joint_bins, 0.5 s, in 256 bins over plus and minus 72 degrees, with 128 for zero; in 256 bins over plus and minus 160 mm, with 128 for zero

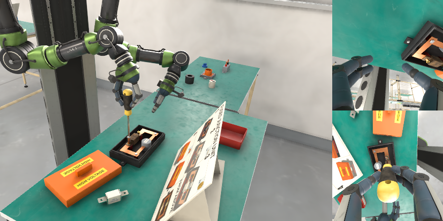R joints -57 1 112 -17 -76 -156, 343 127 225, 0 -1 -100, -85 -52 1, 22, tips 0 -21 145, 12 16 146, -12 20 145. L joints 56 -20 107 40 -109 100, 216 311 102, -26 -31 -91, 78 -63 0, 60, tips 0 39 137, 12 -38 139, -12 -38 139. Torso joints 838. Base. Camera 1154 -188 685, -75 44 -49, 48 87 6

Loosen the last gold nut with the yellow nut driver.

117 137 119 84 94 200 15 128 128 128 128 128 128 128 128 128 128 128 128 128 128 128 120 128 128 128 128 128 128 128 128 128 128 128 128 128
